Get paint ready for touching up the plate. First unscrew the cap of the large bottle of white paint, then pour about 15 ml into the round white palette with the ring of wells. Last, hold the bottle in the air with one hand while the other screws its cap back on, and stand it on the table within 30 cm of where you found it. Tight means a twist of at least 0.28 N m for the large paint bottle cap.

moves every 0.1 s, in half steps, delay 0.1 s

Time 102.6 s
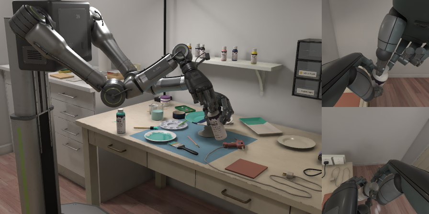C516 R551597586534594505521497402021t518536647i528574649m507575648r488548572l475548564e450587606 L558612587491573433415529543040t518476648i528418649m507417649r488449566l474450560e470590682

R497498500482448496500r500501497l500500497
R496496501473424496500t503530489i497485495m500485494r500501497l500501497 Lt504458485i497522493m500521492
R494496500467408494500t503534487i497483494m500483493
R494496500465400494500t504537484i497481493m500482492r499501498
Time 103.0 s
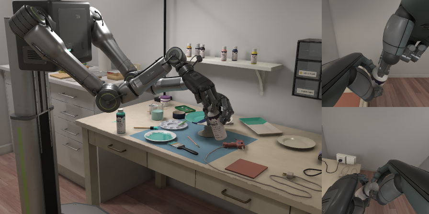C516 R551597586533594505558484420021t518536648i528574649m507575648r488549568l474549561e443595604 L558612587491573433415529543040t518476648i527418649m507417649r488449566l474450560e470590682

R494498500465398494500t504539483i497480493m499481492r499502499
R494498500465400494500m499481491
R494498500465400494500
R494496500466400495500
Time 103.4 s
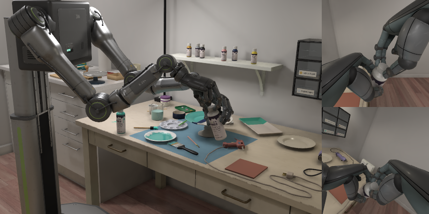C516 R551597586533594503591469473020t518537647i528574649m507575649r488551567l474550561e437600591 L558612587491573433415529543041t518476648i527418649m508417649r488449566l474450560e470590682

R494496500467400494500
R496496499469402495500
R496498499469402495500
R496496499467402496500
